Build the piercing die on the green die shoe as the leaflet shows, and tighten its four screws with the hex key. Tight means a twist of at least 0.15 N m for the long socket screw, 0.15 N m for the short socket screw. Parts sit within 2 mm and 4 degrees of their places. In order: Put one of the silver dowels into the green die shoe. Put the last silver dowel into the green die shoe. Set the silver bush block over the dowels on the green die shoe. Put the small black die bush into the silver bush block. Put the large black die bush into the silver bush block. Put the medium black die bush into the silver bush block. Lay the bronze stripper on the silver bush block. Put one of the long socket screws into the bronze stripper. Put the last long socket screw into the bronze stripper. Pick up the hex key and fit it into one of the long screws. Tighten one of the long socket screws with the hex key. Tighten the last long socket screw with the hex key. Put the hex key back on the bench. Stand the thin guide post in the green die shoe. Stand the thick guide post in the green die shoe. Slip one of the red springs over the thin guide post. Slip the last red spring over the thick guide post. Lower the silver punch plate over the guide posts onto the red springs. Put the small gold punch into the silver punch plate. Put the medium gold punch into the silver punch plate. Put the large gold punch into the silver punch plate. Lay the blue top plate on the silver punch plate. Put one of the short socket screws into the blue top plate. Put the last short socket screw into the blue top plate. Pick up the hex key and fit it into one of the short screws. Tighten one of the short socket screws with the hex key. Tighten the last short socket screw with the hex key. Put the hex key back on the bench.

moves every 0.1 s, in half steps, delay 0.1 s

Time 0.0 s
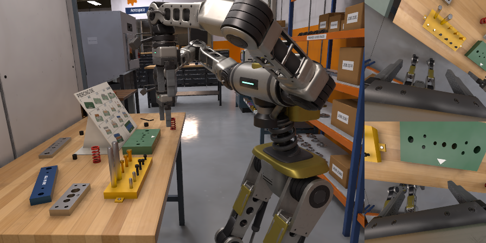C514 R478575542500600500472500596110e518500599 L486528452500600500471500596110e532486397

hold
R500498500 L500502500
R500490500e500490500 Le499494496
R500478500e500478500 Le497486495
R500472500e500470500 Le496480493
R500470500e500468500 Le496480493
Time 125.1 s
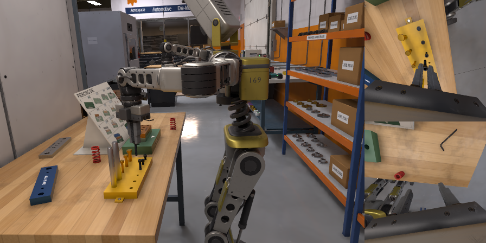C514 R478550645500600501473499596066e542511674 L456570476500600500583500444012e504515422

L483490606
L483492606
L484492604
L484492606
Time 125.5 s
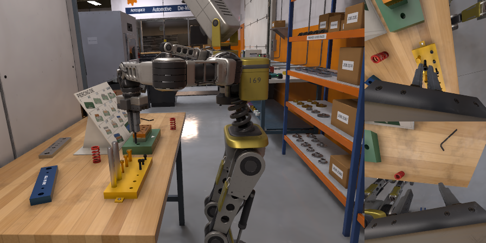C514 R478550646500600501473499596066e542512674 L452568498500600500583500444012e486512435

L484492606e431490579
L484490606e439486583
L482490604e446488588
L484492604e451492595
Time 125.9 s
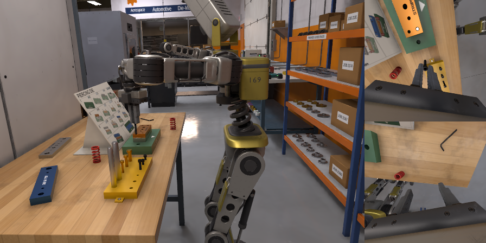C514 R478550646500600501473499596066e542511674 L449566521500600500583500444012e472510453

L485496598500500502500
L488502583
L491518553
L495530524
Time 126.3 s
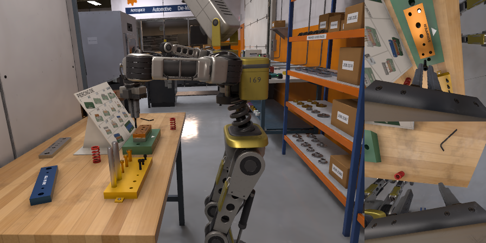C514 R478550646500600500473499596066e542511674 L446567539500600499583500444012e465510470

L499524504
L500508500
hold
hold
L500508500498500498500
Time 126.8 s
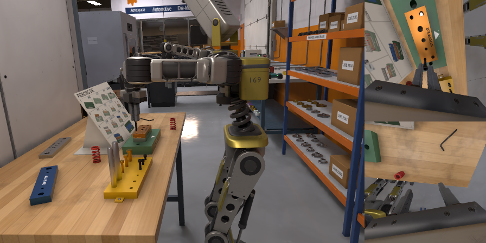C514 R478550646500600500473500596066e543511674 L446570540499600500583500444012e465512470

L500516502
L498522502
L498524500
L500532500
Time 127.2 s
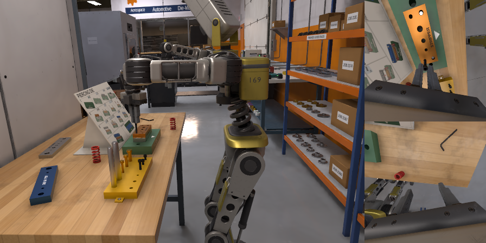C514 R478550646500600500473500596066e543511674 L446574540500600499583499444012e465514471

L502540500
L500538500
L500528500e500510500
L500514500e500500500
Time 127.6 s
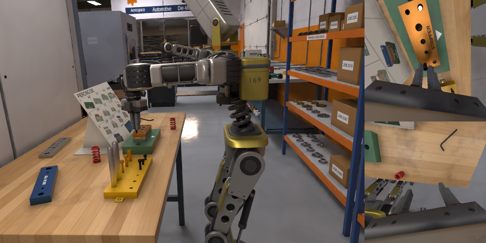C514 R478550646500600500473500596066e543511674 L446581540500600499583499444012e465518471

L500504500500502500500
L500502500500508500500
L500502500500512500500
L500502500500518500500
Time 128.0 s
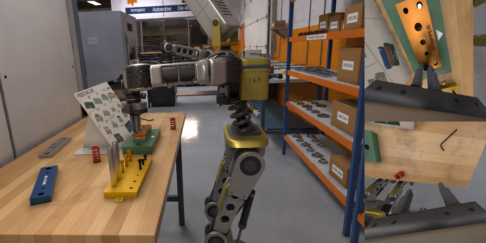C514 R478550646500600500473499596066e542511674 L446582540500600499581499441012e465518472

L500502500500520500500
L500502500500522500500
L500502500500520500500
L500502500500518500500
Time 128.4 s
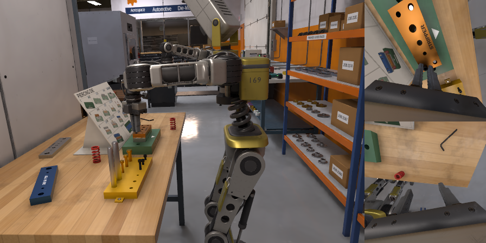C514 R478550646500600500473500596066e542511674 L446582540500600499571499430012e465518472

L500502500500514500500
hold
hold
L500502500500502498511
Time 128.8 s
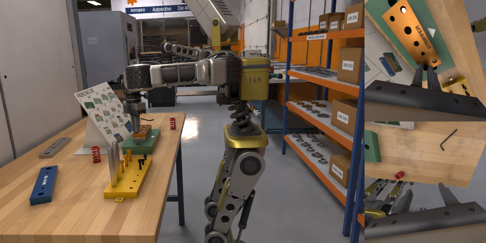C514 R478550646500600500473500596066e542511674 L446582540500600499566499425012e465518472

hold
L500500500500500500500
hold
L500496500
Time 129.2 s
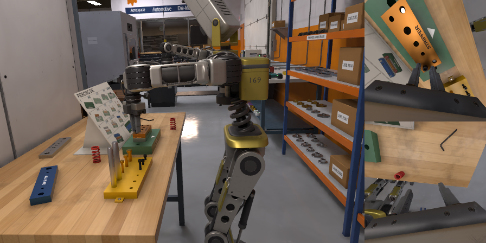C514 R478550646500600500473500596066e542511674 L446582540500600499565499424023e464518472

L502480498
L502462489500496500500
L508466461500488500500
L514480431500478500506e521484436
